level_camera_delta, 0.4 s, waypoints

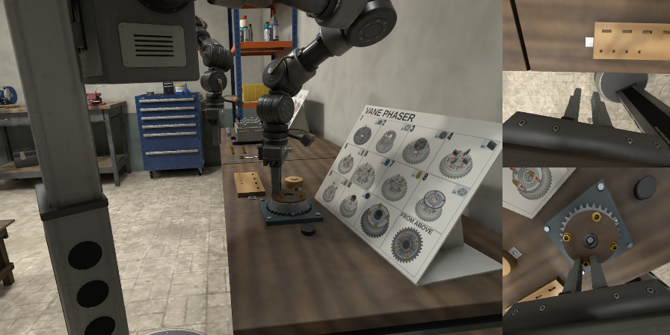R 59 287 808, 0 100 0, -25 0 -97, 16. L -129 219 1121, 0 100 0, -10 0 -99, 20. Base. Camera 352, -1 27 96, 100 3 0

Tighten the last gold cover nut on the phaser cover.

R500500500500474500484 L500500500 B500500500
